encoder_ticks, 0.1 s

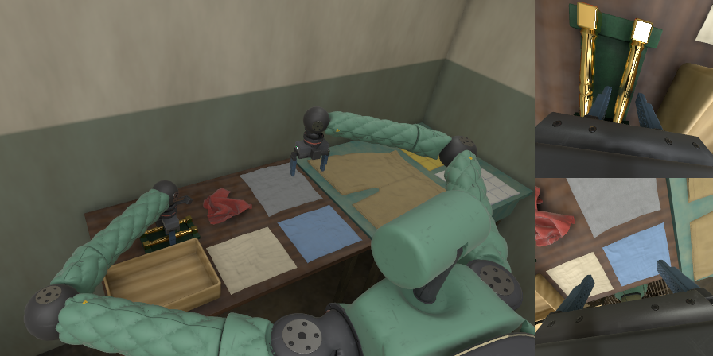R joints 98 38 -85 106 -81 98 -110, 734 -93 260, 0 0 -100, 0 -100 0, 110. L joints 83 63 -90 103 85 -84 -41, 761 416 32, 0 0 -100, -99 -15 0, 44. Torso joints 586. Camera -224 486 1073, 72 -32 -62, -35 -93 7
3163,2478,1083,3260,1121,3159,791,110,2990,2762,1022,3216,3016,1091,1577,44,586

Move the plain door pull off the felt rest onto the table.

3162,2478,1083,3259,1121,3159,791,110,2990,2761,1022,3215,3014,1091,1577,4,586
